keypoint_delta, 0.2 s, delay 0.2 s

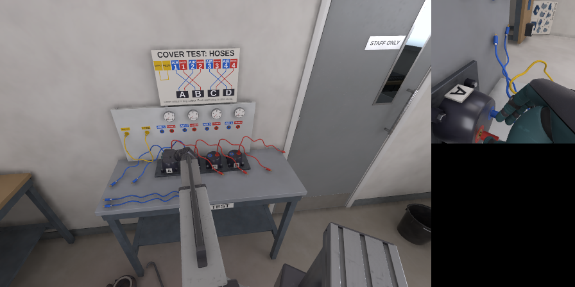R -261 727 883, -8 57 82, -99 4 -12, 28, tips 22 27 122, 21 67 123, 4 73 122, -12 70 117, -22 52 100. Base. Head -64 35. Camera 1696, 0 58 82, 100 0 0

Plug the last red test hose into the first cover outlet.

R502473536488541467497537465i500500500m500500500r499505502l499509505 B500500500
